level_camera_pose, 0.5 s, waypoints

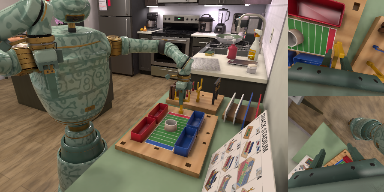R -271 219 535, 1 100 0, -53 1 85, 71. L 204 467 964, 0 100 -1, 46 1 89, 27. Base. Camera 566, 0 41 91, 100 0 0
R432555384501600500447501585071 L551617491500600499546501589027 B500500500

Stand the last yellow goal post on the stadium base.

R432555384501600499447501585071 L552600492500600499552501586027
